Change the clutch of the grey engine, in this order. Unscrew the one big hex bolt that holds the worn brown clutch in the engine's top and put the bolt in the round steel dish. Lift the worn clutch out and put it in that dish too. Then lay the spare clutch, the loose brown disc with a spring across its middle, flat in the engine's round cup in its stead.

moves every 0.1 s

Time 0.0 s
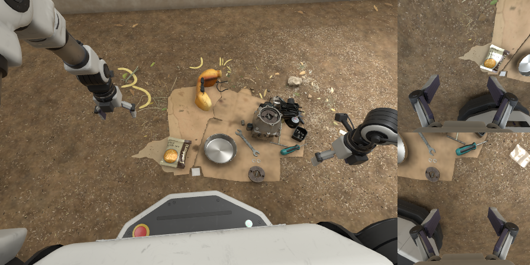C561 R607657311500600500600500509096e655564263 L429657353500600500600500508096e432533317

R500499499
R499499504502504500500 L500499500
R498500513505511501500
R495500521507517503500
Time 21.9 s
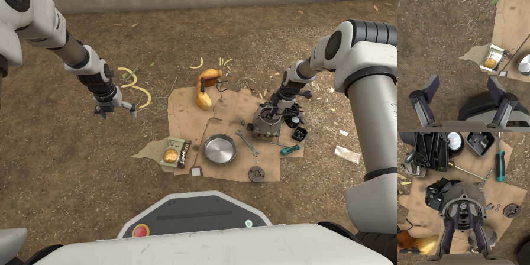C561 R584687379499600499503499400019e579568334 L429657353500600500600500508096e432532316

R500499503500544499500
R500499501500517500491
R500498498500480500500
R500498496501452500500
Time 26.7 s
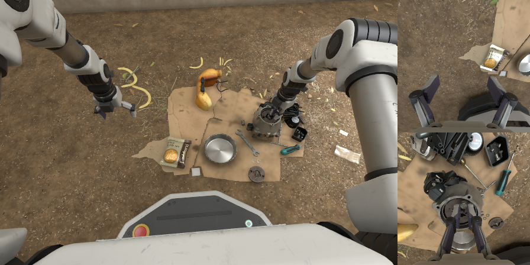C561 R584687378499600500550500414014e579567334 L429657353500600500600500508096e432532316

hold
R500499501500525499510
R499499503500549499504
R499499504500566499500 L500500500
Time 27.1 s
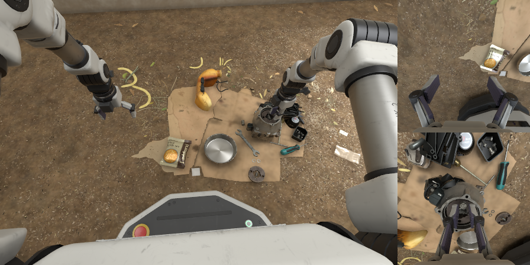C561 R584687378500600499524499403025e579567334 L429657353500600500600500508096e432532316

R499499505501563500500
R500498503501544500500
R500499501500517500492
R501498498500480500500
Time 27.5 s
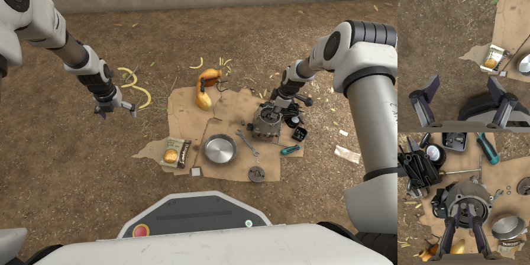C561 R584687380500600500466500406015e579568334 L429657353500600500600500509096e432533316

R501499496500452500500
R501499495500436500500
R502499495500436500494
R502499497500456500504
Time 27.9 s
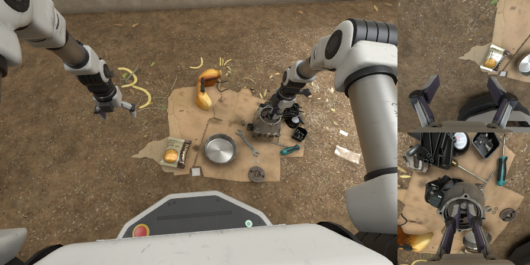C561 R584687378500600500533500406015e579567334 L429657353500600500600500509096e432533316

R501499499500483500510
R500499501500520499504
R498499502500547499500
R498501503500564500500
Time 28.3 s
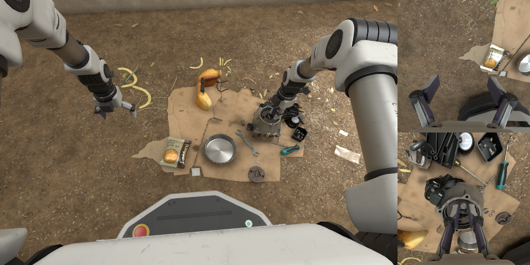C561 R584687378500600500524500403019e579567334 L429657353500600500600500508096e432533317

R499499504500564500500
R500499503500544500500
R500498501500516500491
R500499498501480500500
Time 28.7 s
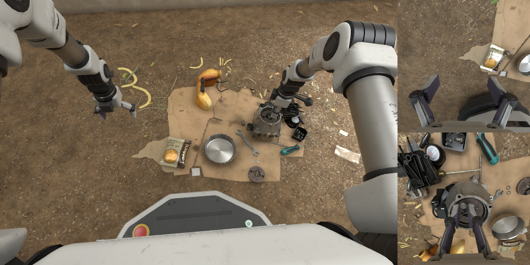C561 R584687380500600499466499406015e578568334 L429657353500600500600500509096e432533316

R501498496500452500500
R501498495500436500500
R502498495500436500494
R502498497500456500504
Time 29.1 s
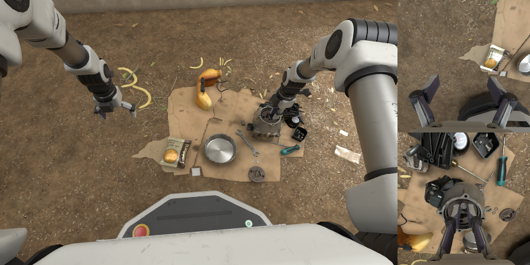C561 R584687378500600500534500406015e579567334 L429657353500600500600500509096e432533316

R501499499500484500510
R500499501500519499504
R499499503500547499500
R499499504500563500500
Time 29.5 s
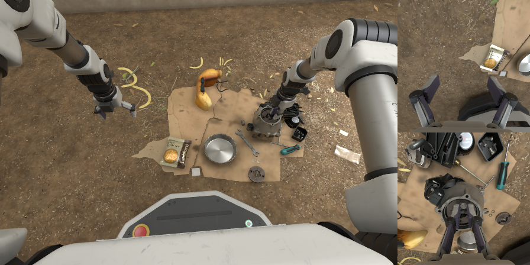C561 R584687378500600500524500403017e579567334 L429657353500600500600500508096e432533316

R499499504500564500500
R500498503500544500500
R500498501500517500491
R501499498500480500500
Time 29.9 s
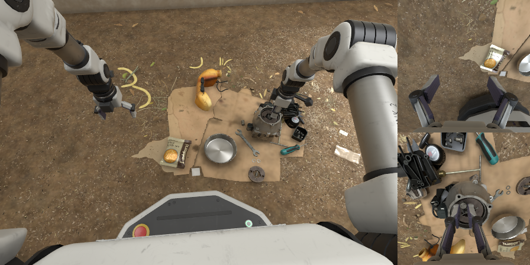C561 R584687380500600499466499406014e579568334 L429657353500600500600500509096e432533316

R501499496501452500500
R501499495501436500500 L500499500
R502499495500435500496
R502499497500456499505
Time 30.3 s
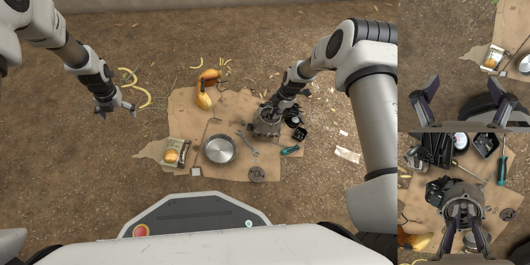C561 R584687378499600500534500406014e579567334 L429657353500600500600500509096e432533316

R501499499500483499510
R500499501500519500505
R499499503500547500500
R498499503500563500500
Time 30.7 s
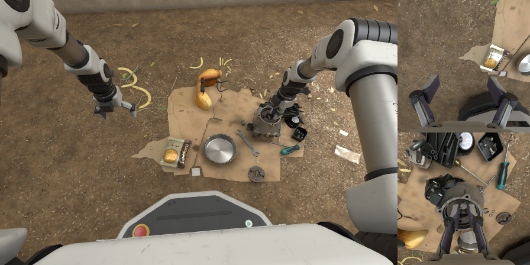C561 R584687378500600500524500403019e579567334 L429657353500600500600500508096e432533316

R499499504500564500500
R500499503500543500500
R500499501500517500491
R500499498500480500500
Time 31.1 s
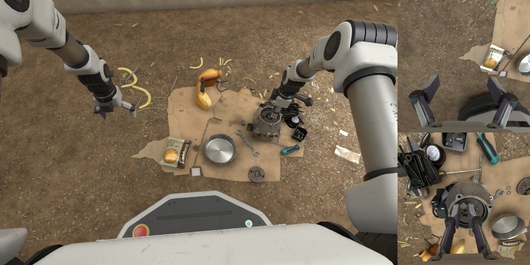C561 R584687380500600500466500406014e579568334 L429657353500600500600500509096e432532316

R501499496500452500500
R502499495500436500500
R502499495500436500496
R502499497500455500505
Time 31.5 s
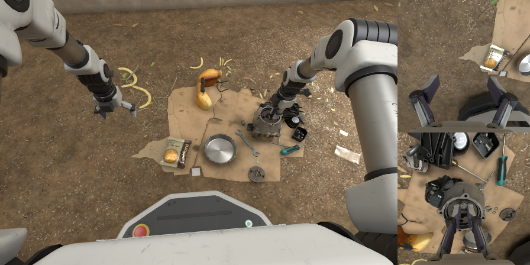C561 R584687378499600500534500406014e579567334 L429657353500600500600500509096e432533316

R501499499500483499510
R500499501500519499505
R498499503500547499500
R498500503500564500500
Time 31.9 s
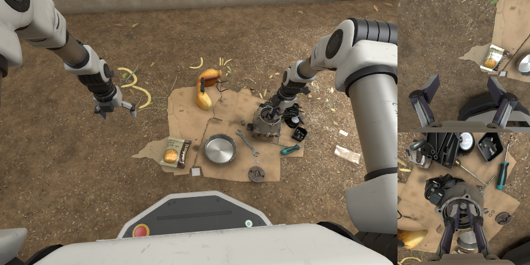C561 R584687378500600500525500403019e579567334 L429657353500600500600500508096e432533316

R499499504500564500500
R501498503500544500500
R501498501500517500491
R501499498500480500500
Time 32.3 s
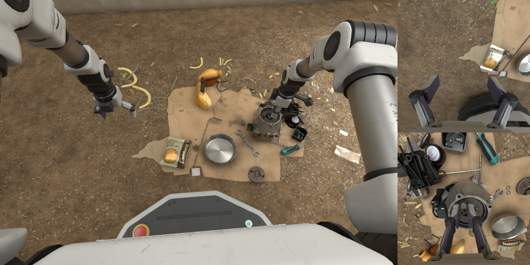C561 R584687380500600499466499406015e579568334 L429657353500600500600500509096e432533316

R500499496500452500500
R501499495500436500500
R501499495500436500496
R501499497500456500505
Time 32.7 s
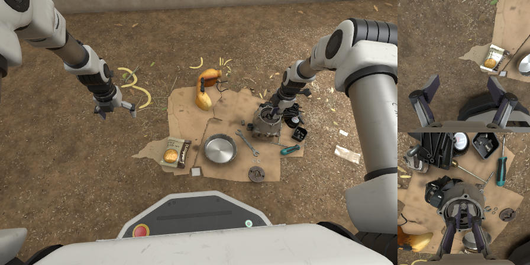C561 R584687378500600500534500406014e579567334 L429657353500600500600500509096e432533316

R501499499500483500510
R499499501500520500505
R498499502500548500500
R498500503500564500500
